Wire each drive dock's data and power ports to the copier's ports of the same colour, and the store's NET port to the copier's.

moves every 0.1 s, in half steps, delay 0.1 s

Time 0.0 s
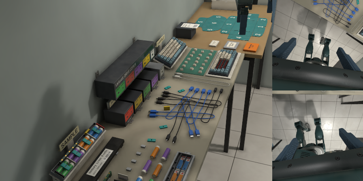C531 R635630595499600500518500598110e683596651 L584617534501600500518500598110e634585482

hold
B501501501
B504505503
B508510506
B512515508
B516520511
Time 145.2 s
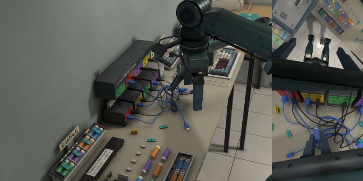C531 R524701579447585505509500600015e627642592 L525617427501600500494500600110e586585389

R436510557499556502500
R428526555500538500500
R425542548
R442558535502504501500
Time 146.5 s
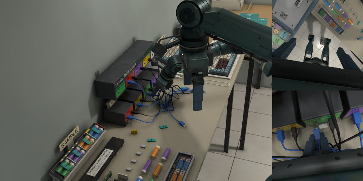C531 R503719595451584522542501591015e603656590 L525617427501600500494500600110e586585388

R484500507498500496500
R482500508
R483500509
R483502509502500501500
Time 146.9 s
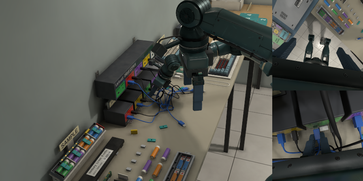C531 R500718596452585521542502591015e601657589 L525617427501600500494500600110e586585388

R480502509502500504500
R483502509
hold
hold
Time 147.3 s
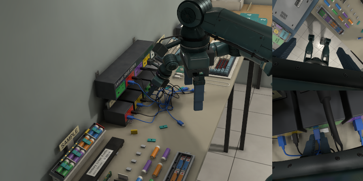C531 R499718597453586521542501591015e599658588 L526617427500600501494500600110e586585388

hold
R483502509502500504500
R478502510503500507500
R477502512
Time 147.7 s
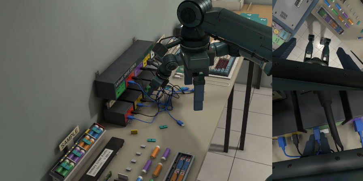C531 R499718597453585521542501591015e599658588 L526617427500600501494499600110e586585389

hold
hold
R485502510501500505500
R491502507501500503500
R496502502500500500500
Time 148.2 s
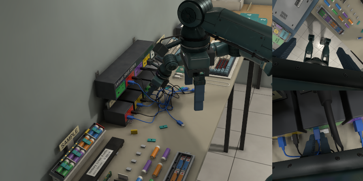C531 R499718597452585521542501591015e599659588 L526617427500600501494499600110e586585388

R500502500
R503502499500500500500
hold
hold
R501502498498500499510
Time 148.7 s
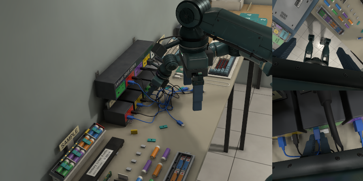C531 R499718597452585521542501591015e599658589 L525617427501600500494500600110e586585389

R503502499498500499509
hold
R500498500
hold
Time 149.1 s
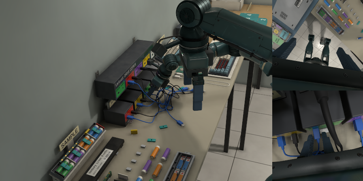C531 R499719597452586521542502591024e599658589 L525617427501600500494500600110e586585389

R501488498
R503478499
R503474499
R503474499
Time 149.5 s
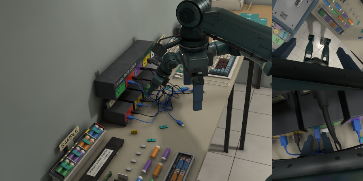C531 R499716597452586520542502591024e600658589 L525617427501600500494500600110e586585389

R509468496
R520460491
R541448482
R562442479501506498497
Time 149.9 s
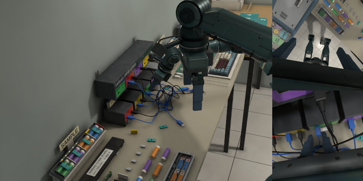C531 R502708595452586521542502591024e603655590 L525617427501600500494500600110e586585389

R575450480501526498500
R574464486500546500500
R565478497500558500500
R558488509500562500500
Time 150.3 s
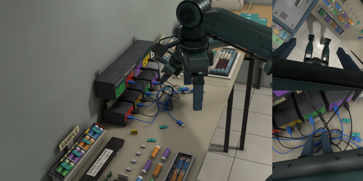C531 R517699592458586531561501579021e613649592 L525617427501600500494500600110e586585389

R552498519498564499500
R547502526499564497500
R542504527499564497500
R540504526500564500500
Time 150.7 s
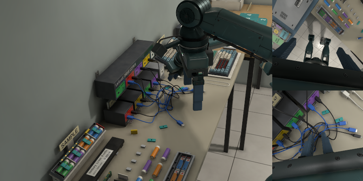C531 R528698596477586545590501544021e613649592 L525617427501600500494500600110e586585389

R538504525500564500500
R537504524500562500500
R538506523500562500500
R538506523501562498500
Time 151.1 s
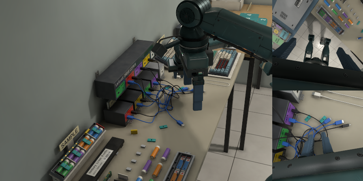C531 R536699601499586550600501499021e610651592 L525617427501600500494500600110e586585389

R536504521498562499500
R536504521498562499500
R539504521500562500500e491498499
R539506521500562500500e495496501
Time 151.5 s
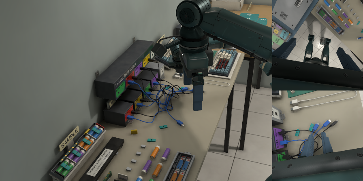C531 R544700605522587544589500455021e607652591 L525617427501600500494500600110e586585388

R539506521500562500500
R539512521500562500500
R534522518500562500500
R527534514500562500500
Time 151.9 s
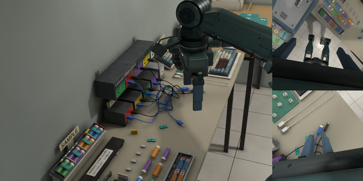C531 R552702609539587530560500420021e606652591 L525617427501600500494500600110e586585388

R518548506500560500500
R509556501500554500500
R504550498500536500500
R501540498500520500500
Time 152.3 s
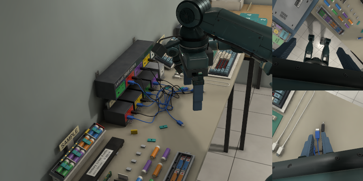C531 R555712611548587511523499403021e603655590 L525617427501600500494500600110e586585388

R500522500500508500500
R500508500
hold
hold
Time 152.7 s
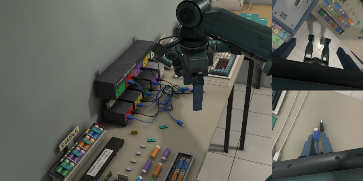C531 R555717610549587508517499402021e601657589 L525617427501600500494500600110e586585388

R503514507502506501500
R506528513502512501500
R506538513502512501500
R504536509500508500500
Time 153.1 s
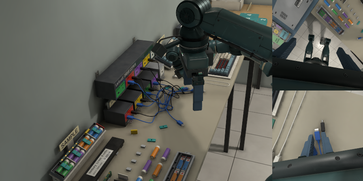C531 R556720612549587506512500401021e601657589 L525617427501600500494500600110e586585388

R501532505
R501526503
R500516500
hold
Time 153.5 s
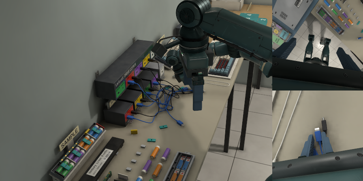C531 R557727613549587505509500400021e599660588 L525617427501600500494500600110e586585388

hold
hold
R498502499501502503500
R496504500501502503479
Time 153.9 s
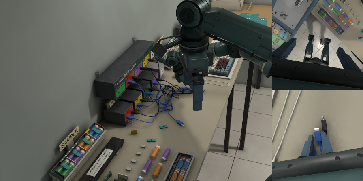C531 R557727613549587505509500400021e599660588 L525617427501600500494500600110e586585388

hold
hold
R498502499500500500500
hold
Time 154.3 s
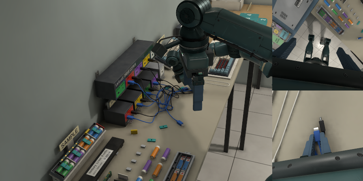C531 R556727613548588504509500400015e599660588 L525617427501600500494500600110e586585388

hold
R499502502
R499498502
R498482499
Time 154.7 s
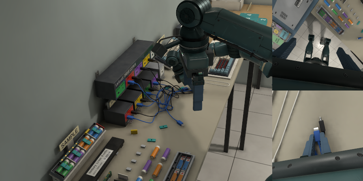C531 R556727613548587504509500400015e599660588 L525617427501600500494500600110e586585388

R497462498500494500500
R495436497500476500500
R490422494500458500500
R482424487500448500500
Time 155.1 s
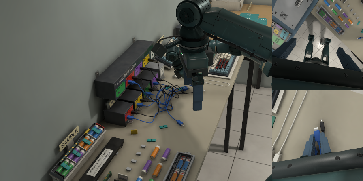C531 R555718612547588510520500402015e601657589 L525617427501600500494500600110e586585388

R472436481501442498500
R466450475501440498500
R462458470501438498500
R462464470500440500500
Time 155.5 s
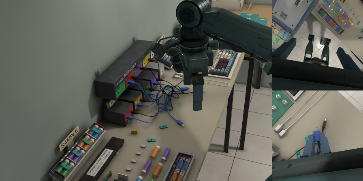C531 R549705608539587529559501419015e603654590 L525617427501600500494500600110e586585388

R461468472500438500500
R462470475500440500500
R460472474500440500500e499490502
R457476474500440500500e499488502
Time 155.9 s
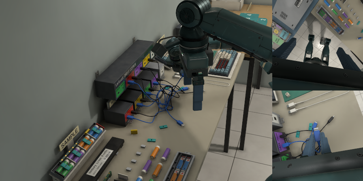C531 R541698602522587544588501453015e603653590 L525617427501600500494500600110e586585389

R453478477500440500500
R452482479500440500500
R451482478500440500500
R449482476500438500500
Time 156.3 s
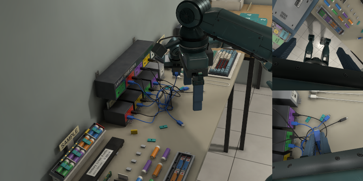C531 R531693597501587550600502495015e603652590 L525617427501600500494500600110e586585388

R450484475500438500500
R449484476500440500500
R446482477500440500500
R441480481500438500500
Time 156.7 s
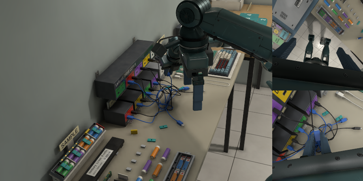C531 R520689593480586546592501538015e603651590 L525617427501600500494500600110e586585389

R438482486502438501500
R432482497501438503500
R428484504500440500500
R428490511500446500500
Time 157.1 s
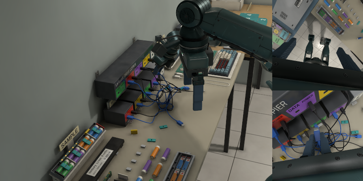C531 R507685591461586533567501575015e601652590 L525617427501600500494500600110e586585389

R431500515502454501500
R449510516502470501500
R468516511502484501500
R485512505
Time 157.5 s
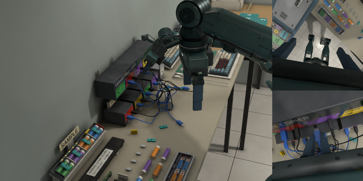C531 R494686594453586521543501590015e594653587 L525617427501600500494500600110e586585388

hold
hold
hold
R493502503498500499500
R485502505
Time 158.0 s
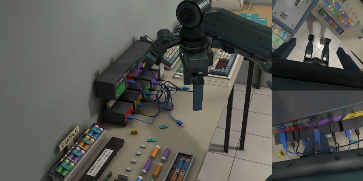C531 R493687594453586521542501591015e593654587 L525617427501600500494500600110e586585388

R483502506
R483500509
R479500511502502504500
R474500512503502507500
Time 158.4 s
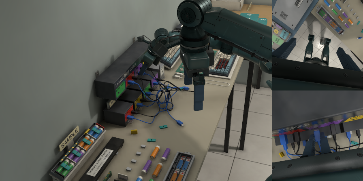C531 R491688595455587519541501591015e590654585 L526617427500600501494499600110e586585389

hold
hold
hold
R486500508
R495500504
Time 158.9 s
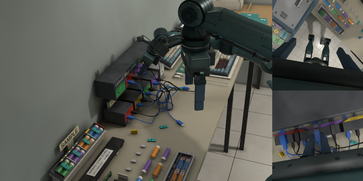C531 R491688595456588520542501591015e589655585 L526616427500600501494499600110e586585388

R505500499
R513500494
R513500494
hold
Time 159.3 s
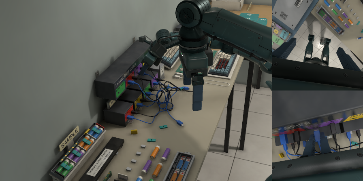C531 R492688594452585521542501591015e593654587 L525617427501600500494500600110e586585389

hold
hold
hold
R495496501498500499500
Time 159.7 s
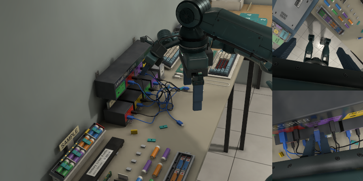C531 R493688594452585521542501591015e594654587 L525617427501600500494500600110e586585389

R488494504e482494494
R484496507e481494493
R484498507
R484498507
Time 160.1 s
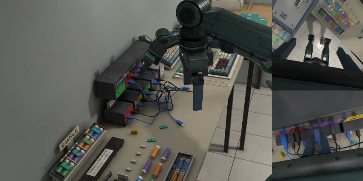C531 R491687595453586520542501591015e591653586 L525617427501600500494500600110e586584388

R483498509502500504500
hold
hold
R487498506
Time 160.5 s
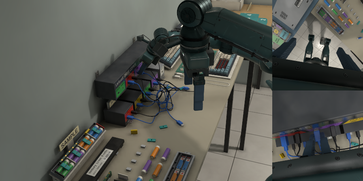C531 R490687595454586520542501591015e590654585 L526617427500600501494500600110e586584388

hold
R487498506
R484498507503500507500
R480498509504500509500
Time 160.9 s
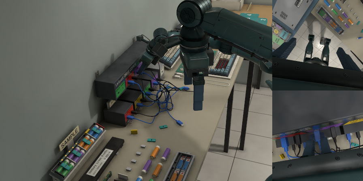C531 R490687596453586520542501591015e589654585 L526617427500600500494500600110e586584388

R482498508
hold
hold
R492498505502500504500
R502498501500500500500
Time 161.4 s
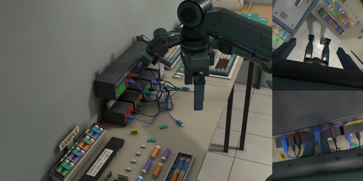C531 R489687596453586521542501591015e589654585 L526617427500600501494499600110e586584388

R503498499
hold
hold
hold
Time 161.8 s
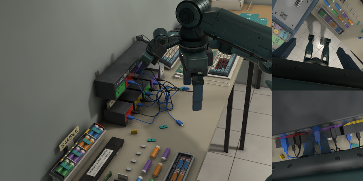C531 R489687596453586521542501591015e589654585 L525617427501600500494500600110e586584388

R503498499500500500510
R503498499500500500509
hold
hold
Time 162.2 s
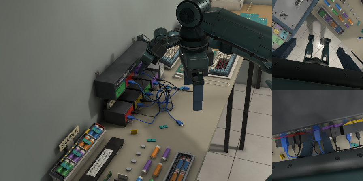C531 R490687596453586521542501591024e590654585 L525617427501600500494500600110e586584388

R500498500
R501488498
R503478499
R503476499
R505478499
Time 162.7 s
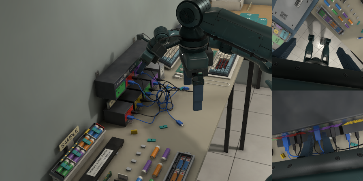C531 R490684596453586521542501591024e590653585 L525617427501600500494500600110e586584388

R522486494
R542492492
R566496491500508500500
R581496493500518500500
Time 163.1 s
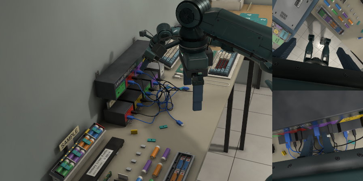C531 R495681595453586521542501591024e594652587 L525617427501600500494500600110e586584388

R583500501498536499500
R573506511498552499500
R559510519498560499500
R552512522500560500500
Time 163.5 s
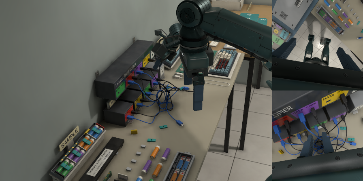C531 R511681595459586531562501578024e606650591 L525617427501600500494500600110e586584388

R548512521500560500500
R547512523498562499500
R543510521498562499500
R543510518501562498500
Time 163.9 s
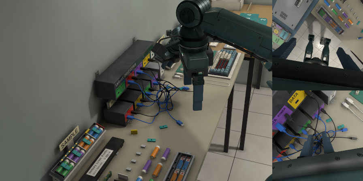C531 R521684599476586545590502544024e607650591 L525617427501600500494500600110e586584388

R541510517501560498500
R541510517500560500500
R541512517500560500500
R541514517500562500500
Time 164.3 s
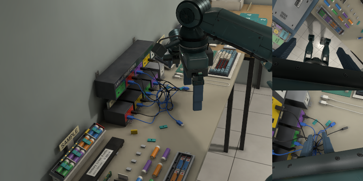C531 R530686603498587550600501501024e604651591 L525617427501600500494500600110e586584388

R538518518498562499500
R536522517498560499500e491500499
R534526518500560500500
R533528519502560501500
